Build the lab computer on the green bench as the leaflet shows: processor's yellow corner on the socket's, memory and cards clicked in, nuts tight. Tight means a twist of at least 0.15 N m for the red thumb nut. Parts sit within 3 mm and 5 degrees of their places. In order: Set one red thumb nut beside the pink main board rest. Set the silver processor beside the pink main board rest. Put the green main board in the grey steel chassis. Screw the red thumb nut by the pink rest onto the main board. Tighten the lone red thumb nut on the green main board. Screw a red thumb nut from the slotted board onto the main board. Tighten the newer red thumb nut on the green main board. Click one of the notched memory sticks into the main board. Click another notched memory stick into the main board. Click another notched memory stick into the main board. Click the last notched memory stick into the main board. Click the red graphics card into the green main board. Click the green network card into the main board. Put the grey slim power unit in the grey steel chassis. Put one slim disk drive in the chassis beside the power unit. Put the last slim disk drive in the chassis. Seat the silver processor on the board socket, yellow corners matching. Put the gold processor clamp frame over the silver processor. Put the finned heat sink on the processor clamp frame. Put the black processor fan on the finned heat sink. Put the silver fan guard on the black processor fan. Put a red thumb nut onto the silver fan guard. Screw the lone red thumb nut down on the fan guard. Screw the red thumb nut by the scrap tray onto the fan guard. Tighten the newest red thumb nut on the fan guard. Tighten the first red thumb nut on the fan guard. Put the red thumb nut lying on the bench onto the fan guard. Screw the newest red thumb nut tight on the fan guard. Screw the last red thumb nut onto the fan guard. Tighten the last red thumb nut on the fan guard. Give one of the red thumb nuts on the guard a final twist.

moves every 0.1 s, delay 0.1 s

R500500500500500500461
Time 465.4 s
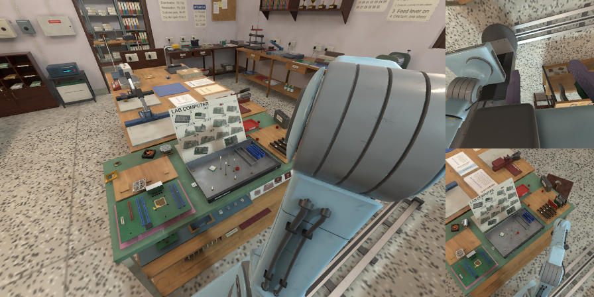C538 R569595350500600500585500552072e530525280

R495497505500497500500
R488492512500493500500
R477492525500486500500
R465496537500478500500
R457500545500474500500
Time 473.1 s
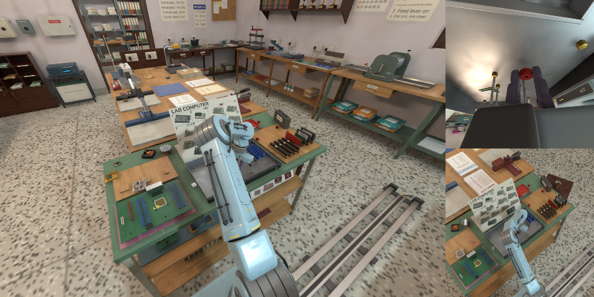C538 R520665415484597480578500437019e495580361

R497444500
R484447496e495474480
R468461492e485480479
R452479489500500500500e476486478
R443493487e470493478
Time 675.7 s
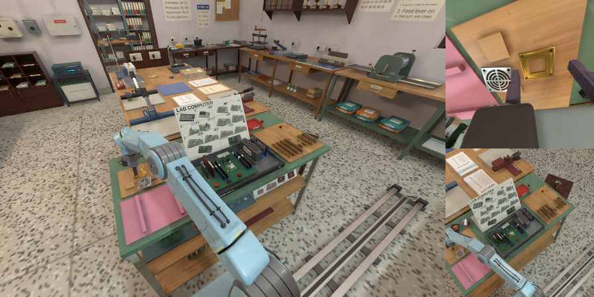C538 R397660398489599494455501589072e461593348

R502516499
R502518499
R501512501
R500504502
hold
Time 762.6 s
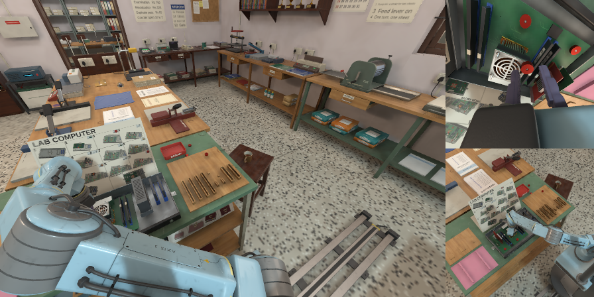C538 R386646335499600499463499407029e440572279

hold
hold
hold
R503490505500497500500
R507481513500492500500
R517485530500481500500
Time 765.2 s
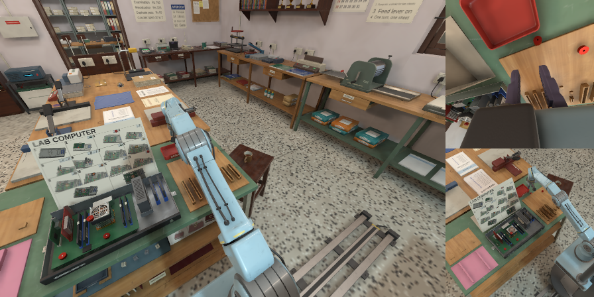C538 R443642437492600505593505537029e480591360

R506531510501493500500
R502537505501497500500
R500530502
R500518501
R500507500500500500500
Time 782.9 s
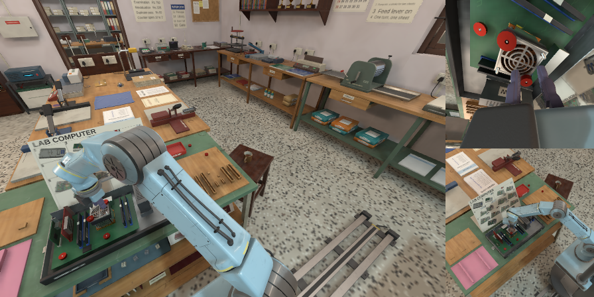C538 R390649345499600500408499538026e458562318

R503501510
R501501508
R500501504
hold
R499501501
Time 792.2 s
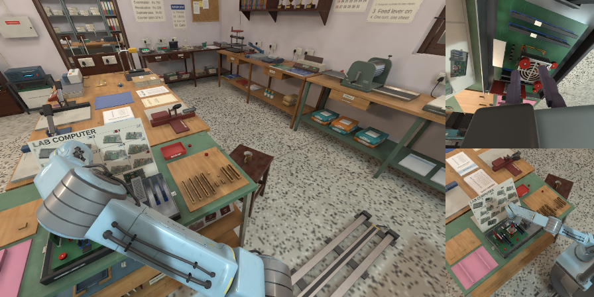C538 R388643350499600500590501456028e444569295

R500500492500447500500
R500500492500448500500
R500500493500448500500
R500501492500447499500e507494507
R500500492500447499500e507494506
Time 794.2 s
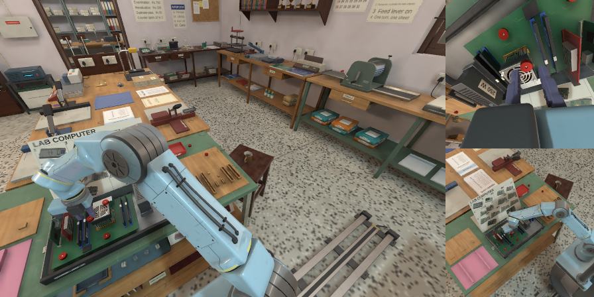C538 R388645333499600500405499470028e460560316

R499508499
R500503499
hold
hold
R500500501
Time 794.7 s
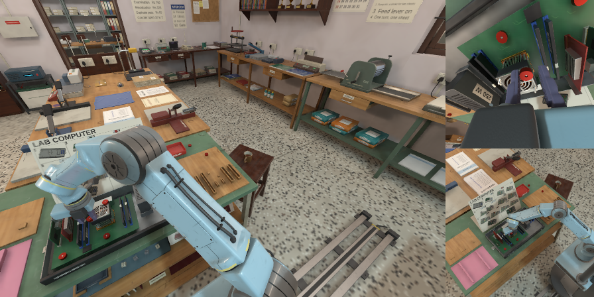C538 R388649333499600500405499468028e458561316

hold
hold
R500500498500523500471
R499500496500547500500
R498500494500554500500
R497499494500554501500
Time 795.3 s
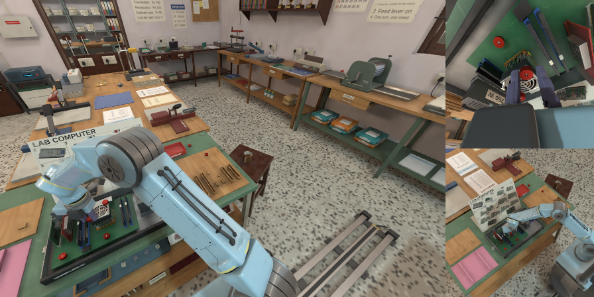C538 R388649333500600500400500503021e457561314

R496499495500555501500
R496499495500554501500
R495499496500554501500
R494499497500555501500e490503479
R494499499500554501500
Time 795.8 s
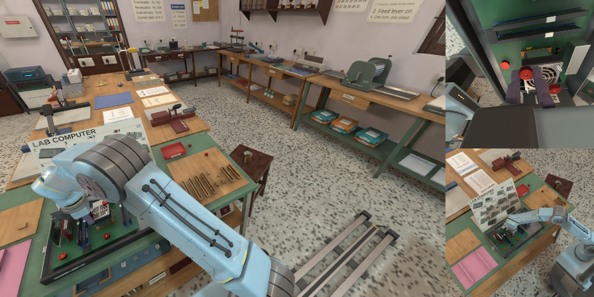C538 R387650331499600500451500587019e454560305

R494499500500555500500
R494499501500554500500
R494498502501555501500
R495498503501555501500
R496498504500555500500
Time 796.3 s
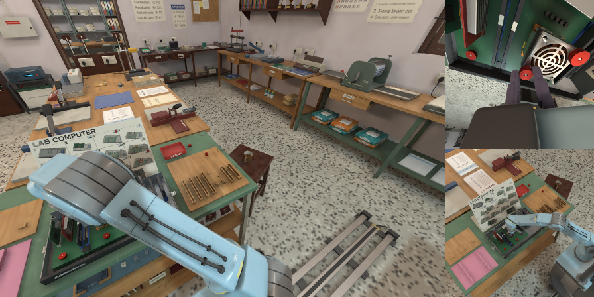C538 R384649330499600499551501586020e449563295

R497498505500556500500
R498498505501552500500e490509484
R499498504501539500500e492507487
R500498503500526500500e495504492
R500498503500519500500
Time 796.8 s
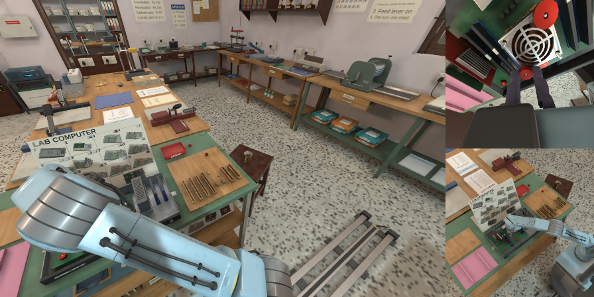C538 R383650332500600500600500510019e444567288

R500498502500517500500
R500498502500518500500
R500498502500521500500
R501498503500534501500
R501498503500545501500
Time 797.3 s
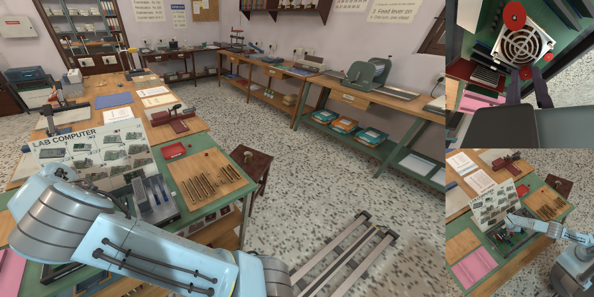C538 R383650333500600500596500473018e442569285

R501498502500538500500
R501498501500526500500
R501498501500520501500
R501498501500518501500
R500500500500495500500
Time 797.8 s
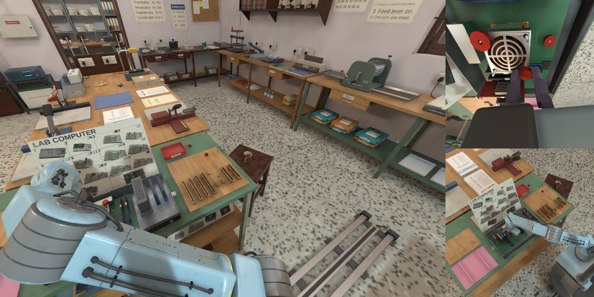C538 R384650334499600500564500423018e439572281

hold
hold
hold
hold
R500500500500500499510
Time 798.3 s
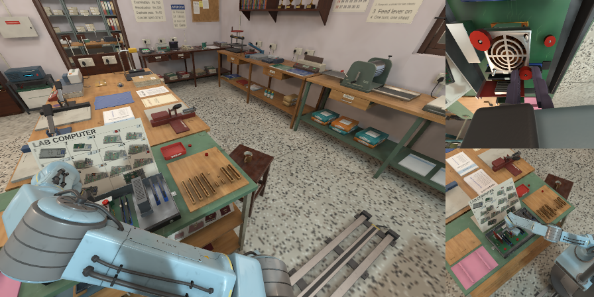C538 R384650334499600500567500425018e440572282

R500500500500500500508
hold
hold
R500500499500494499500
R497498499500476499500
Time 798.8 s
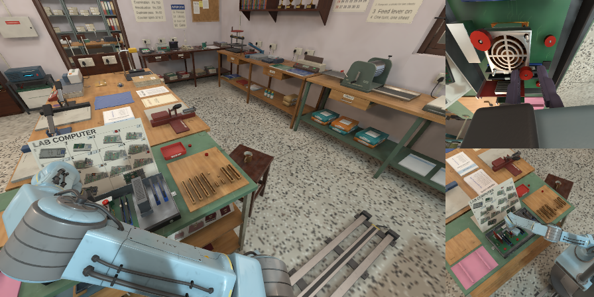C538 R384650334499600500568500426026e440572282

R495498498500460500500
R497499497501455500500
R498500496500454500500
R499500495500454499500
R500500496500454499500
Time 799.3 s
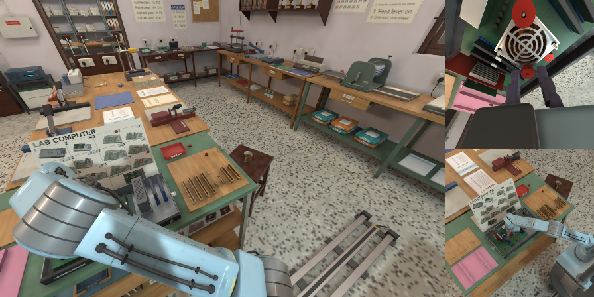C538 R382649333499600500600501494026e443568287

R502499495500454500500e507492508
R503500497500460500500
R502500498500477500500
hold
hold
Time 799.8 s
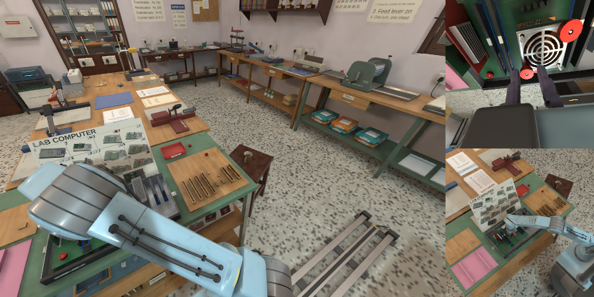C538 R383649331499600500583501555026e446565292

R500501501500524500473
R500501504500547500500
R500501505500555500500
R501500506500556500500
R502500505500555500500
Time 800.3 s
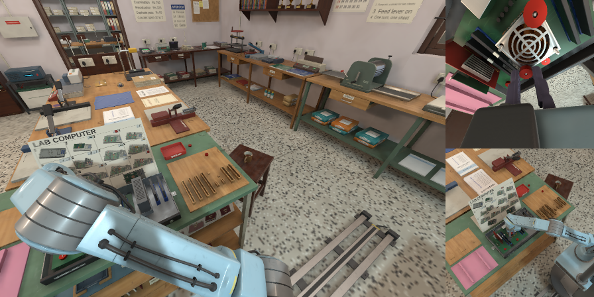C538 R383649333500600500600500492019e444567288

R502500504500555501500
R503500503500555501500e491512483
R503500503500556500500
R504499502500555500500
R504499501500555501500
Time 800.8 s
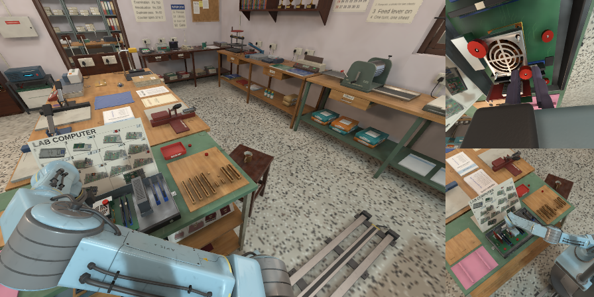C538 R384649334500600500543500410018e439573280

R504499500500556501500
R504499499500552501500
R502499499500534500500
hold
hold
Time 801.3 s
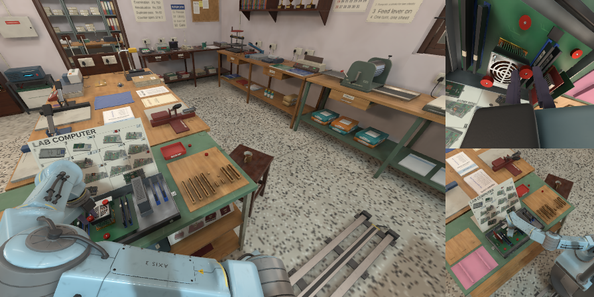C538 R386650335500600499463499407020e435579273

hold
R500499499500500500510
R500499499500500500509
hold
R499500498
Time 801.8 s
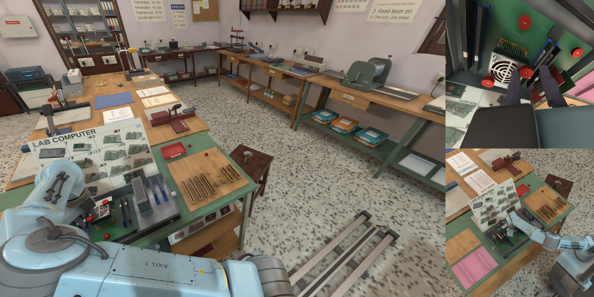C538 R386649335500600499463499407029e435579273

R499496499
R500490499
R500488500
hold
hold
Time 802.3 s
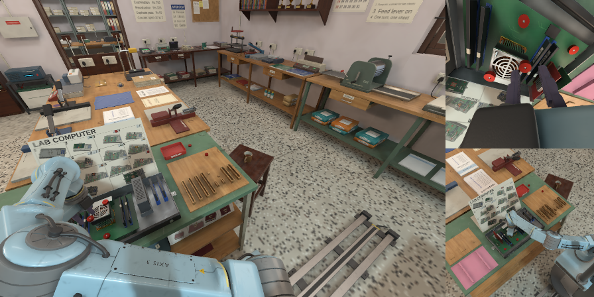C538 R386646335500600499463499407029e436578273

hold
hold
R503490506501497500500
R508481516502491501500
R516485534504482502500
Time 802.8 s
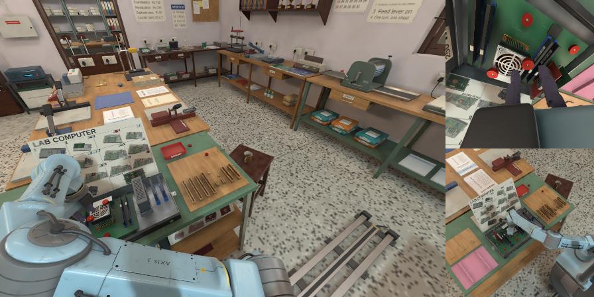C538 R387643337500600500466500406029e437577274

R523495551506473502500
R526500558506469501500e509489535
R527500558507469500500e510491537
R528500560508468500500e512491539
R528499559508469500500
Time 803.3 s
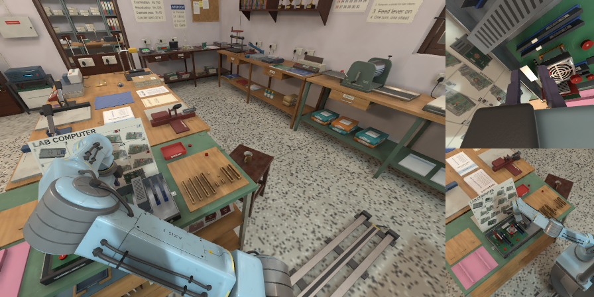C538 R400641365494599510519511402029e442569290

R526499557508470499500
R527500559509469498500
R527500559510469497500
R527499559511469496500
R526499558510470496500
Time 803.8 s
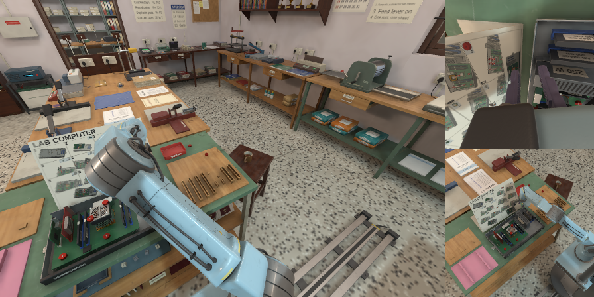C538 R415640398487597522570524433029e452567313

R526500558510470495500
R527500559511470494500
R527500558512470494500
R526500558512470494500
R526500557512471493500
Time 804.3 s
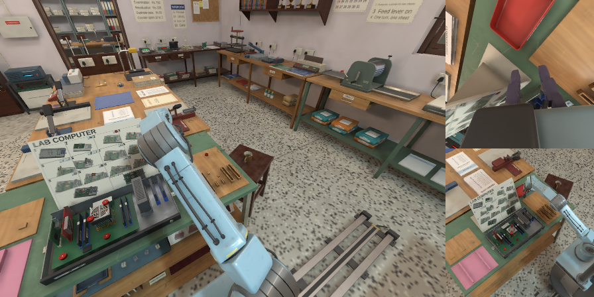C538 R430640430481593533596524488029e465571337

R526501558513471492500
R525501557513473492500
R521505547511478493500
R516510537509482494500
R513513532508484495500
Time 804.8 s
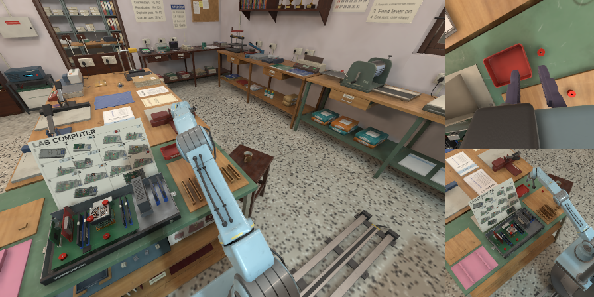C538 R444641459476587543592507539029e481587359

R508525522505490497500
R503540509502496499500
R499539502
R500528500
R500516499
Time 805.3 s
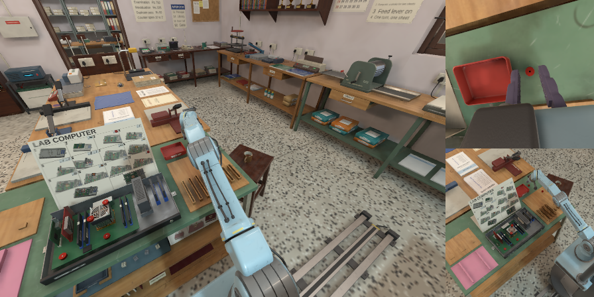C538 R448657467473585545586501550029e486603367

hold
hold
hold
R501506499500500499500
R503513498499500498500
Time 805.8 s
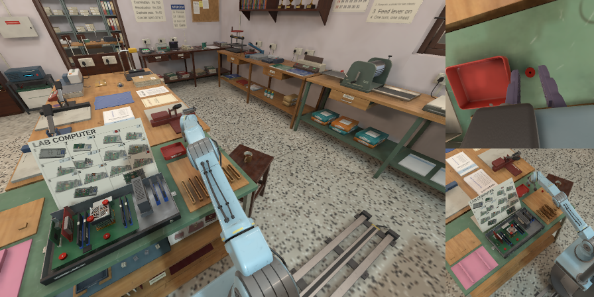C538 R447660467474585545587501550029e486604367

R503519497
R503521498
R502516499
R502510500
R502504500
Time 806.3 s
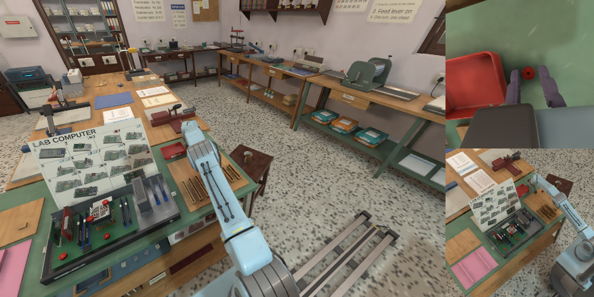C538 R449669466475586544587500550029e486606367

hold
R501500501
hold
hold
hold
R500500500499500499471
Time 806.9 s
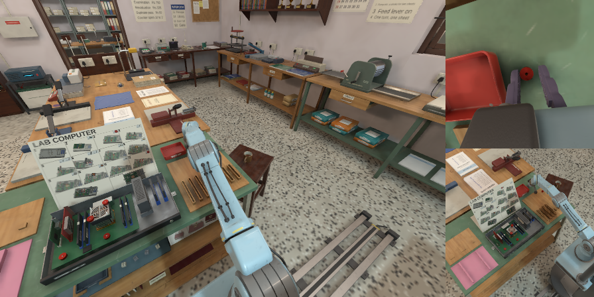C538 R449669466475586544587500550029e486606368

hold
R500500500500500500500
hold
hold
hold
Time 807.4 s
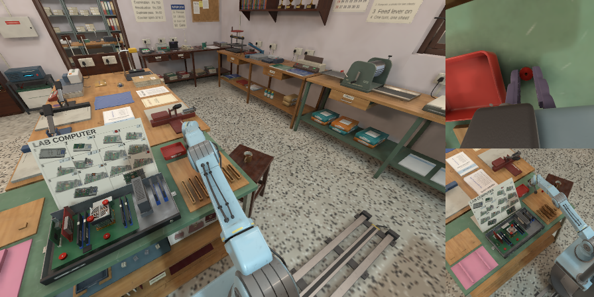C538 R449669466475587543587499550020e486607368

R500487500
R500471500
R500455500
R498446498500499500500
R493447488499497500500e496470488
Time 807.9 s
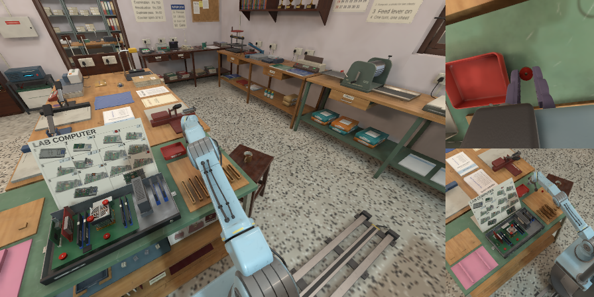C538 R449658466475586544587499550020e486602367

R487455477499495499500
R480474466499494499500
R477492458499492499500
R474500452498490499500
R471500448498490499500
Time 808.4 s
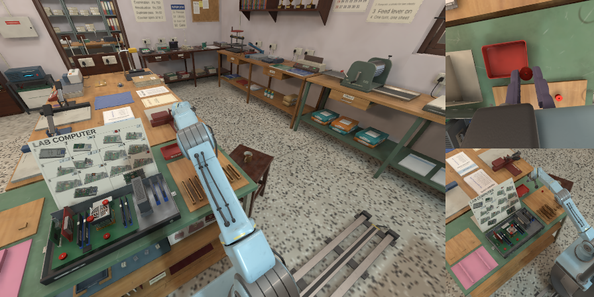C538 R441639452472587540581499559020e482580355

R470500446499489499500
R469501445499489499500
R470500447499489499500
R470500447499489499500
R470500446499489500500
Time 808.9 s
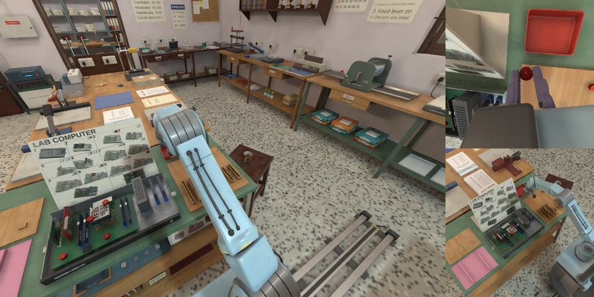C538 R424639422466588532567499574020e477563340

R470500446499489500500
R469500446499489500500
R468500445499489500500e491488475
R470500447500489501500e491490476
R470500447500489501500
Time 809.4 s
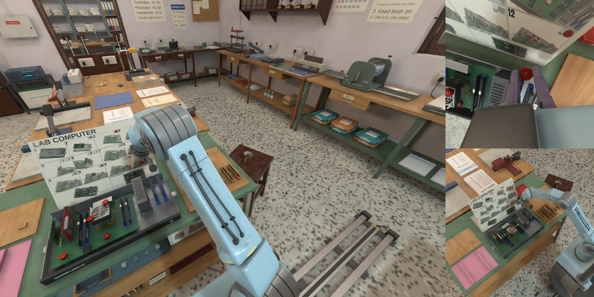C538 R407639392460589523550500586019e473555326

R470500446500489501500
R470500447500489501500
R469499446500489502500
R469500445500489502500
R472501450501490502500
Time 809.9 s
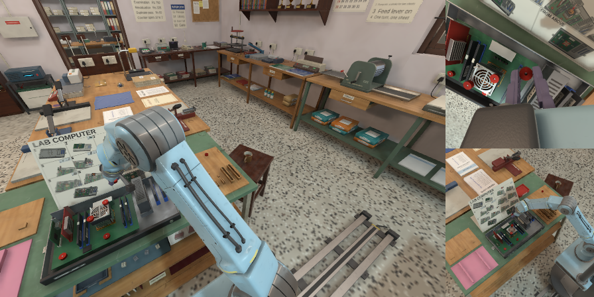C538 R390639362454588514531501595019e469551314

R475502456501491502500
R481507467500493501500
R489514482500496500500
R496512492
R499505497
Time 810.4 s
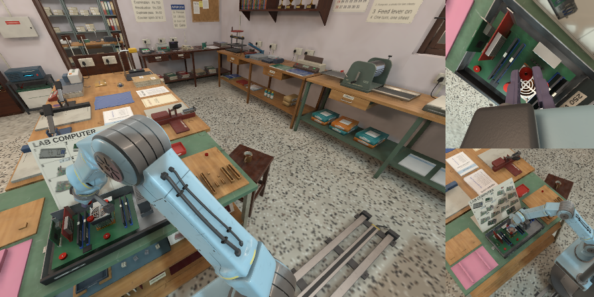C538 R378643342450586508517500599019e464552308

hold
hold
R500501501
R500503501500500499500
R500504501
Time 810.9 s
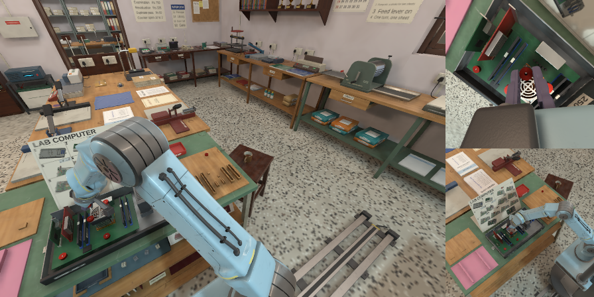C538 R378644341451587508516500599019e463553308

R500504500500500499500
R500504500
R500503500
R501502501
R500501501
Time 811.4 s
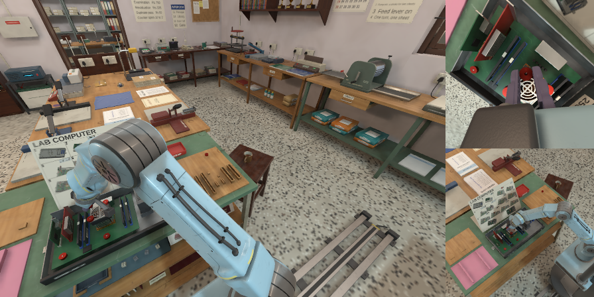C538 R378646341452587508516500599019e462554308

hold
R499501501
R498502500
R499502499
R500502499
R501502499
R502501500
